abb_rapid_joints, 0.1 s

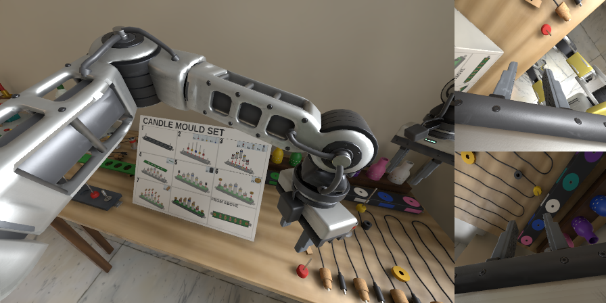R joints 109 41 -114 65 -72 87 -115, 552 -318 960, 0 0 -100, 69 72 0, 40. L joints 110 6 -100 107 -73 77 40, 315 -47 939, 0 1 -100, -84 -55 0, 39. Torso joints 355. Base. Camera 124 27 1245, 78 25 -58, 30 -95 0
T_ROB_R: MoveAbsJ [109.5,40.8,-113.9,65.4,-72.3,86.5,-115.2], vmax, fine, tool0;
T_ROB_R: g_MoveTo 40.0;
T_ROB_L: MoveAbsJ [110.0,5.9,-100.4,106.8,-72.8,77.1,40.4], vmax, fine, tool0;
T_ROB_L: g_MoveTo 39.5;
Set_torso [354.9];
Set_base [0.0,0.0,0.0];

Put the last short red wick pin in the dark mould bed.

T_ROB_L: MoveAbsJ [107.5,-3.6,-100.8,97.8,-73.9,76.2,41.2], vmax, fine, tool0;
